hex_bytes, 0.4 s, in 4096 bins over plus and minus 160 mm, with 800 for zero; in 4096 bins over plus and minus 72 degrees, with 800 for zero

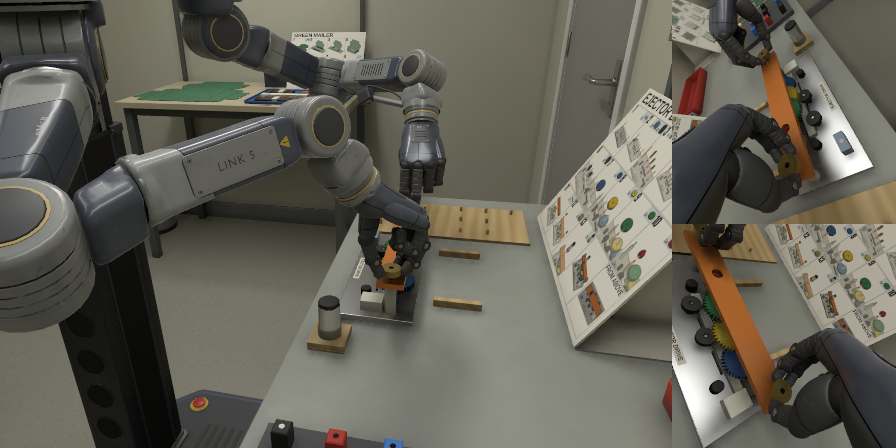R 67 341 601, -1 100 -1, 93 1 38, 19, tips 13 30 124, 23 63 125, 6 64 125, -10 43 56, -22 42 51. L 125 340 830, -1 100 0, 12 0 99, 19, tips 16 -31 124, 24 -65 125, 6 -64 125, -10 -40 61, -21 -39 55. Base. Camera 426, -1 42 91, 100 2 0

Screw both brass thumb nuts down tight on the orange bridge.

80280B7F67F9804CCEF5080E8028068008008008027F77EE8008008008008008007F67F78018027F7CC2F4B8008008008008008008008008008027FC7E27F57F97E5800800800
